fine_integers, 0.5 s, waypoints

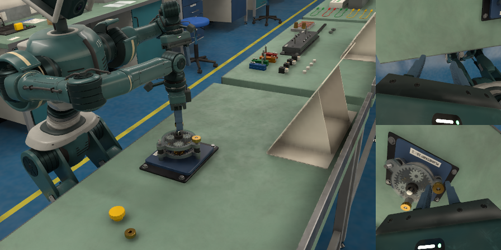R 429 52 95, 1 0 -100, -63 78 -1, 34. L 272 326 186, 19 -8 -98, -36 -93 0, 61. Base. Camera 1059 -863 669, -48 74 -46, 85 52 -6
42878,5216,9509,-10398,29517,-49,3382,27178,32637,18635,30319,-5596,3150,6131,0,0,0

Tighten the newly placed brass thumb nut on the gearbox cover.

42859,5197,9497,-17087,26207,-38,1582,27189,32646,18623,30319,-5596,3149,6131,19,-8,11
